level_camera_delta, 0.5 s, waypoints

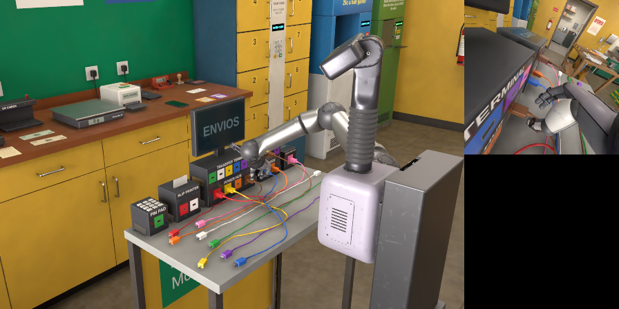R 85 700 1578, -24 90 35, 81 -1 59, 26, tips 13 20 104, 20 59 105, 5 59 105, -8 34 56. Base. Camera 1617, 0 36 93, 100 1 0

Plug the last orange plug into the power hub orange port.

R477478410499461498501t500500500i500499500m500501500r500500500 B500500500
